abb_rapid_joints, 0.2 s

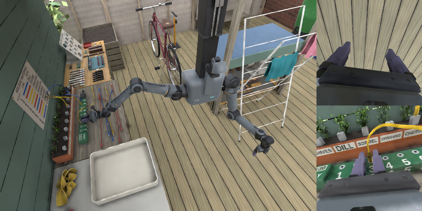R joints 2 123 -90 74 0 -34 -2, 46 -1047 863, 1 -99 -12, -100 -1 0, 22. L joints 14 4 20 84 -8 -99 -12, 494 392 442, 0 0 -100, 0 100 0, 94. Torso joints 102. Base. Camera 1085 -519 1976, -67 7 -74, 20 98 -9
T_ROB_R: MoveAbsJ [1.5,122.8,-89.6,73.9,0.0,-34.2,-2.0], vmax, fine, tool0;
T_ROB_R: g_MoveTo 21.6;
T_ROB_L: MoveAbsJ [14.2,3.8,19.6,84.3,-8.1,-99.0,-11.9], vmax, fine, tool0;
T_ROB_L: g_MoveTo 94.0;
Set_torso [102.3];
Set_base [0.0,0.0,0.0];

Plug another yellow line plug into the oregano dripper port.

T_ROB_R: MoveAbsJ [0.4,129.5,-89.5,81.7,0.0,-35.3,-1.0], vmax, fine, tool0;
T_ROB_L: MoveAbsJ [14.2,3.8,19.6,84.2,-8.1,-98.9,-11.9], vmax, fine, tool0;
Set_base [-0.1,0.0,0.0];
